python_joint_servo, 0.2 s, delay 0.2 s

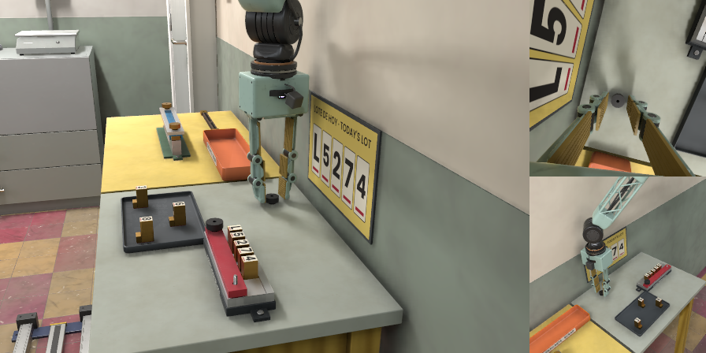R joints 44 55 85 0 40 -52, 681 -618 35, 0 0 -100, -14 99 0, 42. Torso joints 163. Camera -301 -327 443, 90 -25 -35, -27 -96 0
arm.servo_j([0.761, 0.966, 1.476, 0.006, 0.699, -0.906])
arm.gripper.move(0.042)
torso.move(0.163)

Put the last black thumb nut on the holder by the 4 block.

arm.servo_j([0.761, 0.968, 1.472, 0.008, 0.703, -0.908])
arm.gripper.move(0.023)
